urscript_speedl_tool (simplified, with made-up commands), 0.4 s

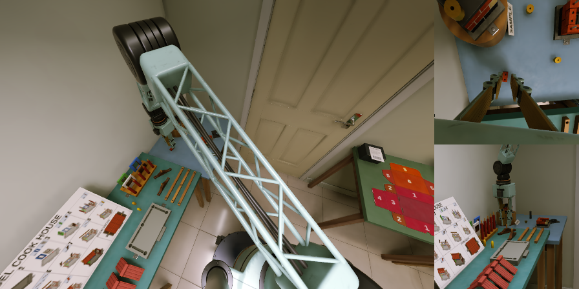R -329 882 616, 2 100 -1, 84 -2 -55, 26. Camera 943, 0 82 57, 100 0 0

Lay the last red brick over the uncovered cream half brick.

speedl(in_tool([-0.009, -0.007, 0.016, 0.00, 0.00, -0.05]), a=5)
rq_move(218)
